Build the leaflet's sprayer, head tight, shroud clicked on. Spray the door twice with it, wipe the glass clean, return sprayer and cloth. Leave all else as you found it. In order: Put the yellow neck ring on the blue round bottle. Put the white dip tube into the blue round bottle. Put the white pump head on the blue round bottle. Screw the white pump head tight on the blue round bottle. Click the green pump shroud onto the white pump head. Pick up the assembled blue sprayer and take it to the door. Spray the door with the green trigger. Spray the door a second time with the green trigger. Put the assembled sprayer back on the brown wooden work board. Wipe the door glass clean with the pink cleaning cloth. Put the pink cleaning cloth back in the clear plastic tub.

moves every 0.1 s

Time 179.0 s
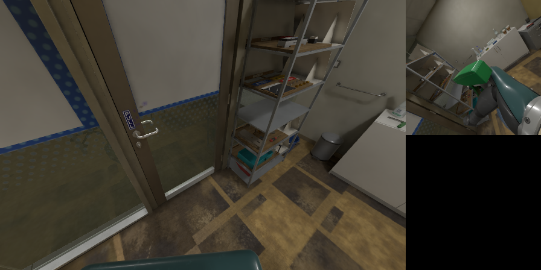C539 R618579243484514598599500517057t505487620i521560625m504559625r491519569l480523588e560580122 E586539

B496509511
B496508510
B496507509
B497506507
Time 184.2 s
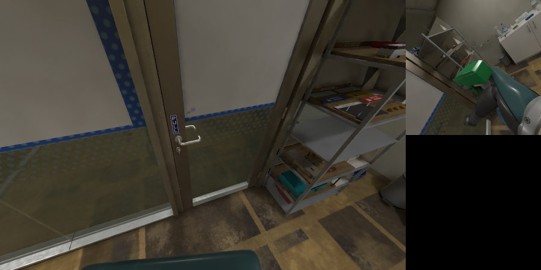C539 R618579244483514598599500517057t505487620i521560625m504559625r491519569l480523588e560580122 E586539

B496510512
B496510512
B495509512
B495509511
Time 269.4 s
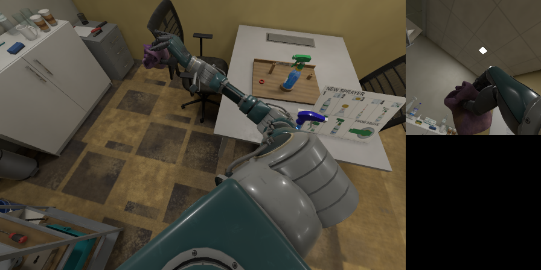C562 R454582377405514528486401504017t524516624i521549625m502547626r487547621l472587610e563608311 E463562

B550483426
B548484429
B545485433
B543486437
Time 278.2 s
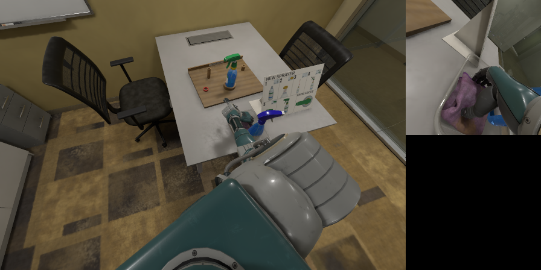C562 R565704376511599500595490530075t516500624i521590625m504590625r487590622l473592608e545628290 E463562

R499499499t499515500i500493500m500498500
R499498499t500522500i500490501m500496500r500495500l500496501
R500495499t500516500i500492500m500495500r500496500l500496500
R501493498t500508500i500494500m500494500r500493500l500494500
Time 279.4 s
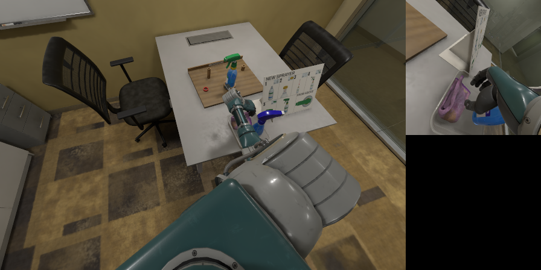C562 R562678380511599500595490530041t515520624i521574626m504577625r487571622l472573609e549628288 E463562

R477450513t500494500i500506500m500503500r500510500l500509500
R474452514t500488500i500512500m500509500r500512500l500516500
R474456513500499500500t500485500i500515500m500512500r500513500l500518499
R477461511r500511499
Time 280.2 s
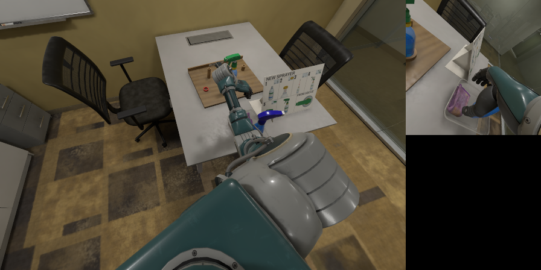C562 R549653387511599500594490531070t515504624i521589626m504589625r487590622l472591609e542624299 E463562

hold
hold
hold
hold
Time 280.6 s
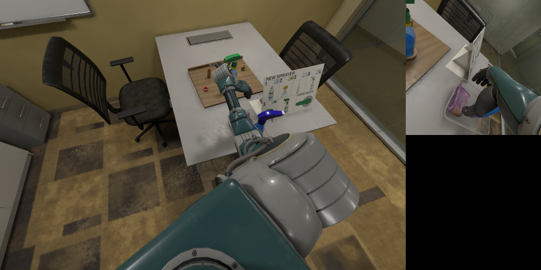C562 R549654387511599500594490531070t515504624i521589626m504589625r487590622l472591609e542624299 E463562

hold
hold
hold
hold
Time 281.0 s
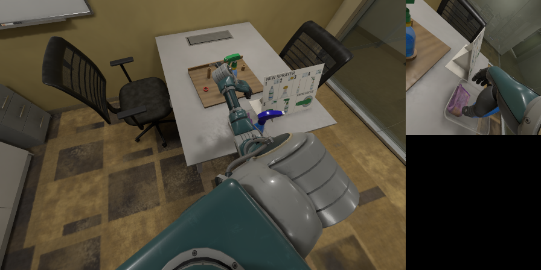C562 R549654387511599500594490531070t515504624i521589626m504589625r487590622l472591609e542624299 E463562

hold
hold
hold
hold
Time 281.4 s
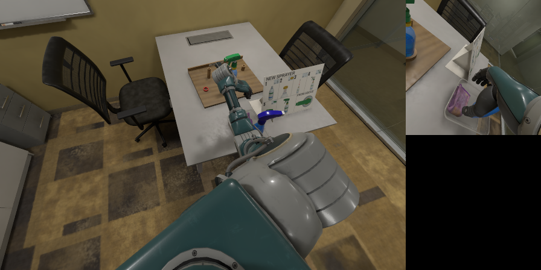C562 R549654387511599500594490531070t515504624i521589626m504589625r487590622l472591609e542624299 E463562

hold
hold
hold
hold
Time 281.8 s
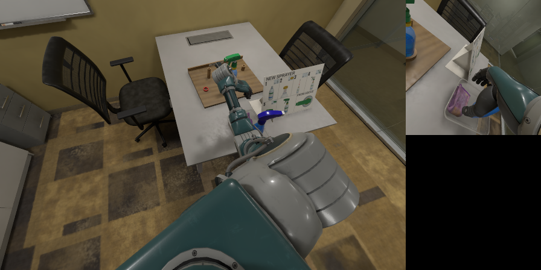C562 R549654387511599500594490531070t515504624i521589626m504589625r487590622l472591609e542624299 E463562

done
